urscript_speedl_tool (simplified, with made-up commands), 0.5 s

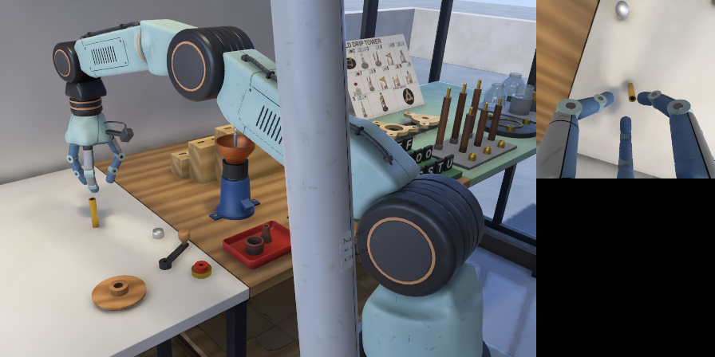R -349 445 935, 0 100 0, -78 0 -63, 40, tips 0 -28 147, 24 14 147, -24 14 147. Base. Camera 552, 1 42 91, 100 -3 0

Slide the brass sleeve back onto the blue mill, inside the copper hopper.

speedl(in_tool([-0.001, 0.029, 0.023, 0.00, 0.00, 0.54]), a=5)
rq_move(183)
set_thumb([0.000, 0.000, 0.000])
set_index([0.000, 0.000, 0.000])
set_middle([0.000, 0.000, 0.000])
set_base([0.000, 0.000, 0.000])
